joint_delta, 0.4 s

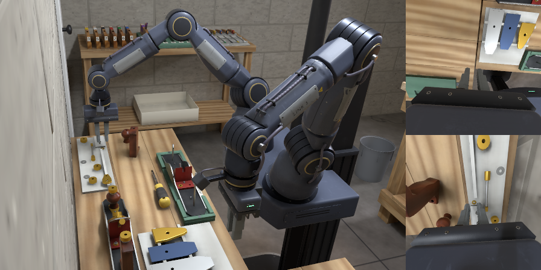R joints -6 46 -18 75 -8 57 -93, 570 -272 914, 0 0 -100, 100 1 0, 16. L joints -3 5 -29 105 -18 63 -19, 353 406 1030, 0 0 -100, 0 -100 0, 17. Torso joints 527. Base. Camera 651 1018 1612, -29 -83 -47, -95 30 6

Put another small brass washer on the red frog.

R506513502501500485500499 B500500500
